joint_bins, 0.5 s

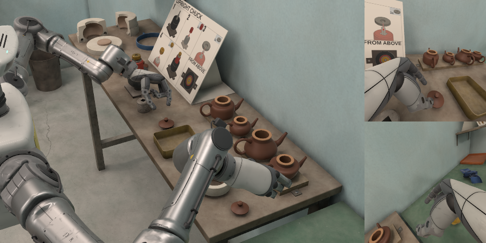R joints 39 93 -18 119 -124 72 -58, 611 -401 1032, 66 35 -67, 48 -88 1, 37, tips 13 14 134, 16 87 136, 7 47 80, -11 43 71. L joints 54 88 -65 134 51 -25 95, 572 204 916, 0 -68 -73, -100 3 -3, 21, tips 14 -24 134, 16 -77 135, 7 -47 81, -11 -44 71. Torso joints 578. Base. Camera 81 -1075 1766, 34 76 -56, 91 -42 -3

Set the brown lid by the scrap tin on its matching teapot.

128 128 128 128 128 128 128 92 128 128 128 128 128 128 128 128 128 128 128 128 116 111 133 127 102 117 143 34 129 124 128 128 131 128 128 128 128 128 128 128 128 128 128 128
